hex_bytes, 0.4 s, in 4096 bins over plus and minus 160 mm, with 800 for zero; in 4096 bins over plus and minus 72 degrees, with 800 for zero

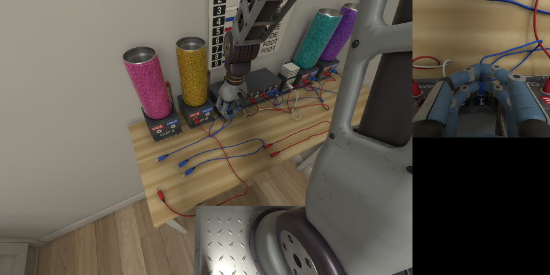R 90 446 434, 0 100 1, -90 0 -43, 0, tips 19 -5 144, 18 5 144, -18 10 145, -18 -11 145. Base. Head 0 55. Camera 493, 0 82 58, 100 0 0

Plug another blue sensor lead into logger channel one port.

8017FF7F28008007FAF408016888AB8009D39008009C88FF80062B90E800800800800800
